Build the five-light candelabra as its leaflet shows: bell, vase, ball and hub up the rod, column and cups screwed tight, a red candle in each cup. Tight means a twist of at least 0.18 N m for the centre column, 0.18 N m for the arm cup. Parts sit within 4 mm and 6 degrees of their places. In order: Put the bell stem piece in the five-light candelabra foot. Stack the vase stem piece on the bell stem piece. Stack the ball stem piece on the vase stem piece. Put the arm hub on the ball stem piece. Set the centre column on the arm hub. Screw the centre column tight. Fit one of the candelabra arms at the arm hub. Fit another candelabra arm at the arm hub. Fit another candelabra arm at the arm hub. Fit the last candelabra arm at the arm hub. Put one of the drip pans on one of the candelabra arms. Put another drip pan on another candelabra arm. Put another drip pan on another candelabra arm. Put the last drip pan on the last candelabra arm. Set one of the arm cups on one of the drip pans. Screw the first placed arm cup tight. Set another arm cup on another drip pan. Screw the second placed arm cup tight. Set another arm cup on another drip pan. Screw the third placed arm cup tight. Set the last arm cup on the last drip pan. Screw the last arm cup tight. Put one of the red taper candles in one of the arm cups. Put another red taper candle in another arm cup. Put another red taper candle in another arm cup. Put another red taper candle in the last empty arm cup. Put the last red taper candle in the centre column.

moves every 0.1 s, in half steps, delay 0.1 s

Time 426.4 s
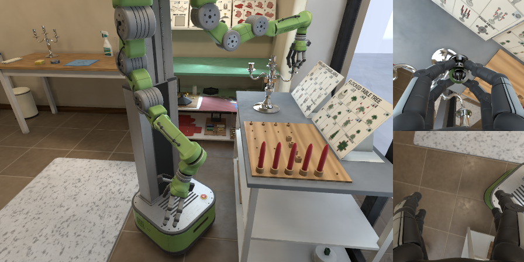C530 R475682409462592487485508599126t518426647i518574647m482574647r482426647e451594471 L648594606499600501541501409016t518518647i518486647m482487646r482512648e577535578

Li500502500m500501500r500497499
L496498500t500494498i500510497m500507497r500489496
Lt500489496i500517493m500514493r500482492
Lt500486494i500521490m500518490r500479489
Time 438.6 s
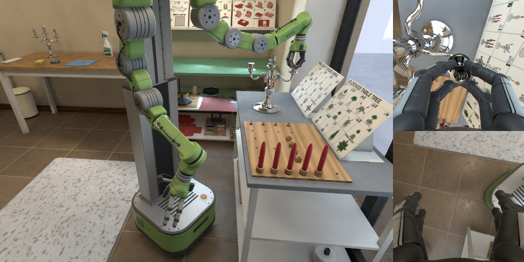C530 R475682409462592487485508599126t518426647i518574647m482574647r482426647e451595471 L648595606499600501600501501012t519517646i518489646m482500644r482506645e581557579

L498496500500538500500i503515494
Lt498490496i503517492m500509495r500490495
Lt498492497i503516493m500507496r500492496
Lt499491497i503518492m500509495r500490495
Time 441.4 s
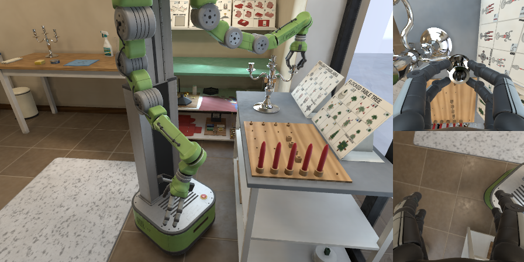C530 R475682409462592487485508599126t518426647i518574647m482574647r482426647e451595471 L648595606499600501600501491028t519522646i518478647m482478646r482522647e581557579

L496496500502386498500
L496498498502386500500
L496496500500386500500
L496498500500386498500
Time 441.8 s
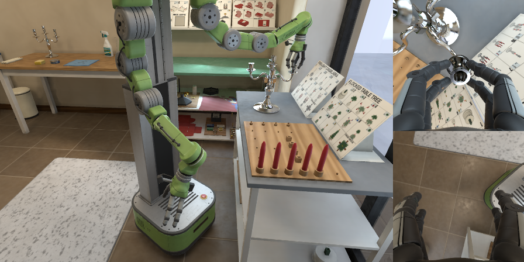C530 R475682409462592487485508599126t518426647i518574647m482574647r482426647e451595471 L648595607498600502575500566028t519522646i518478647m482478646r482522647e580555579

L496498500502386498500t500496500i500505500m500504500r500496500
L496496500502388498500m500505500r500495500
L498496498502404498500t500496500i500506500r500495500
L498498500500446500500t500496500i500506500m500505500r500495500
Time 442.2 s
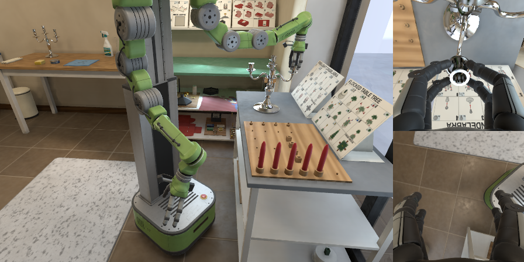C530 R475682409462592487485508599126t518426647i518574647m482574647r482426647e451595471 L648595606498600502503498600023t519519646i518481647m482480646r482520647e579551578

L496498500t500496500i500506500m500505500r500495500
L496498500500498500500t500496500i500506500m500505500r500495500
Lt500496500i500506500m500501500r500501500
Lt500496501i500506500m500500499r500501500
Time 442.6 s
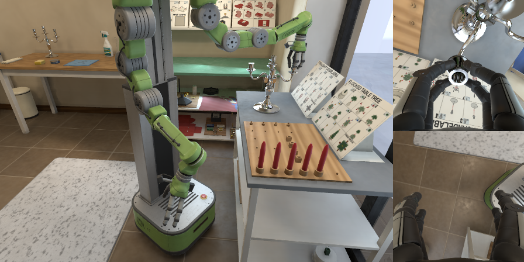C530 R475682409462592487485508599126t518426647i518574647m482574647r482426647e451595471 L648595607498600501479498598012t519515646i518487647m482484647r482516647e579549578

Lt500496500i500506499
Lt500495500i500506499m500499500
Lt500494499
L496496500500510500500
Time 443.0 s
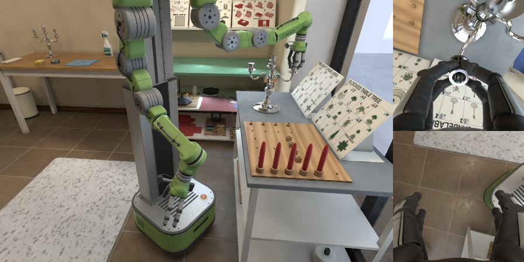C530 R475682409462592487485508599126t518426647i518574647m482574647r482426647e451595471 L648595606498600502479498598002t519510647i518492647m482484646r482517647e579550578

L496496500500530500500t499499500i500503499m500502500r500496499
L498498500498548500500t499495497i500511495m500510496r500489496
L498498500498556500500t500490495i500518491m500517493r500481492
L498498500500558500500t500489494i500519490m500518492r500480491
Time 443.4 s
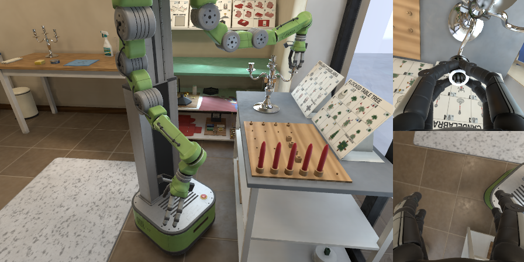C530 R475682409462592487485508599126t518426647i518574647m482574647r482426647e451595471 L648595606498600501498499600000t519507647i518494647m482484647r482517647e579550578

L498496500500558500500t500492496i500514493m500512495r500485494
L496496498500556500500
L496496498500556500500i500515492m500512495r500485494
L498498500500548500500t499491495i500517491m500514494r500483493
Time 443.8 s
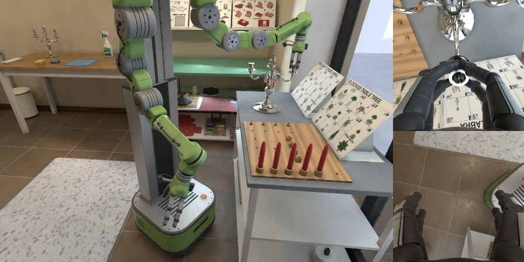C530 R475682409462592487485508599126t518426647i518574647m482574647r482426647e451595471 L648595607498600502538499592000t519506645i518495646m482486645r482515646e579552578

L498498500498528500500t499490495i500519490m500516493r500481492
Lt499490495m500517493r500480492
hold
hold
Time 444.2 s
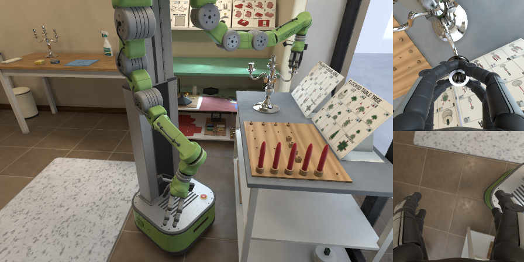C530 R475682409462592487485508599126t518426647i518574647m482574647r482426647e451595471 L648595606498600501558500582000t519505645i518495646m482488645r482515646e580553579

hold
L498496500500524500500i500519489r500480491
L498496500500550500500
L498496500500560500500
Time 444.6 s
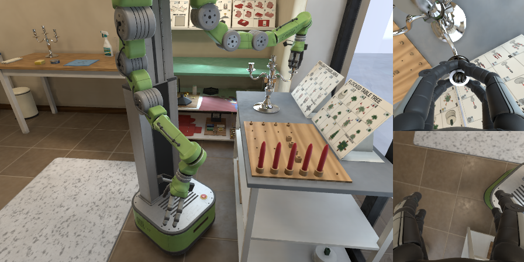C530 R475682409462592487485508599126t518426647i518574647m482574647r482426647e451595471 L648595606498600501566500575000t520505645i518494646m482489645r482514646e580553579

L498496500500562500500
L498496500500562500500t498490495i500521489
L498496500500558500500t498490495
L498496500500536500500
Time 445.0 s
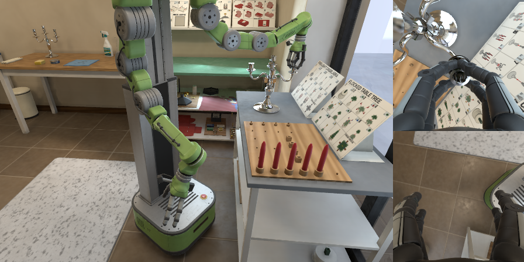C530 R475682409462592487485508599126t518426647i518574647m482574647r482426647e451595471 L648596606498600502591501541000t520504645i518493647m482492644r482514646e580554579

L498496500500516500500
hold
hold
hold
L498494500500520498500
